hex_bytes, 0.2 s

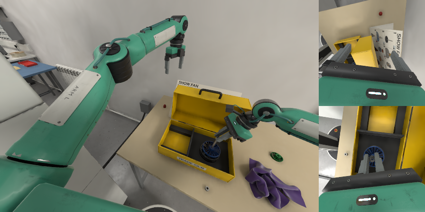R 280 438 291, -46 89 5, 11 0 99, 16. L 87 237 627, 0 100 0, 73 0 69, 110. Base. Camera 629, 0 64 77, 100 0 0

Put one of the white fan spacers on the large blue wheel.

7DD7F4847800800800FFF7FA8017FE800800800000800800800
